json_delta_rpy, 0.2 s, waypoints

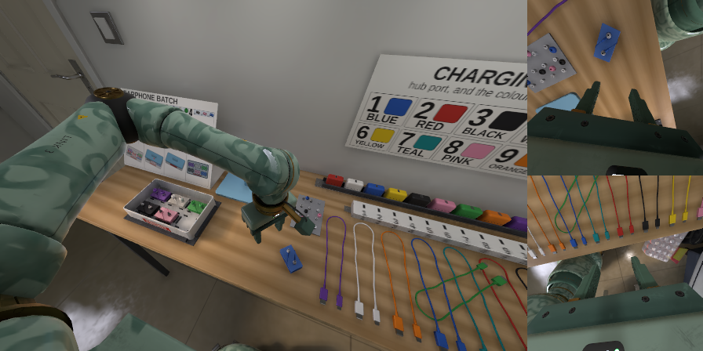R 304 -439 931, 1 0 -100, 0 -100 0, 56. L 402 89 847, 0 1 -100, -79 62 0, 52. Base. Camera 196 27 1256, 67 24 -70, 34 -94 0

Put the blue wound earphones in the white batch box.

{"right": {"position": {"x": 0.0, "y": -0.1, "z": -0.1}, "rotation": {"roll": 0.1, "pitch": 0.0, "yaw": 0.0}}, "left": {"position": {"x": -8.0, "y": -50.8, "z": -8.4}, "rotation": {"roll": -0.5, "pitch": -0.2, "yaw": -6.0}}}
